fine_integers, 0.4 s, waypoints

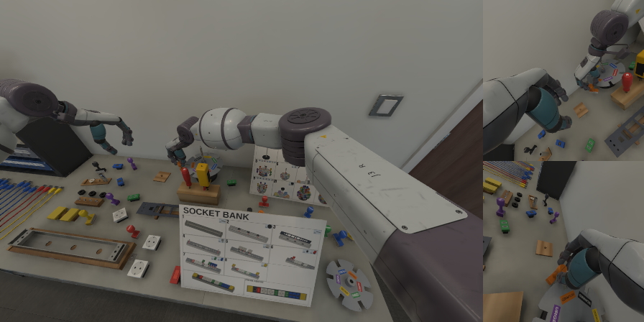R 806 316 898, -1 2 -100, 55 84 1, 15, tips 22 41 153, 34 78 155, 8 75 154. L 697 471 1087, 0 0 -100, -95 32 0, 38, tips 21 -29 153, 34 -87 155, 9 -87 154. Base. Head 0 42. Camera 194 1 1459, 74 0 -67, 0 -100 0
80585,31629,89839,-8949,-29958,-217,1515,2156,4071,15309,3431,7755,15474,843,7497,15404,69729,47147,108655,18271,-25544,71,3787,2090,-2880,15348,3367,-8726,15510,904,-8688,15433,0,0,0,-4,7341

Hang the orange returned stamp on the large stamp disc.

80901,30874,90040,-8966,-29963,-624,45,2306,5054,15031,3231,7054,15274,843,7197,15304,69746,47062,108686,18273,-25547,60,3806,2091,-2831,15346,3365,-8732,15508,902,-8665,15460,-1,3,-4,-9,7337
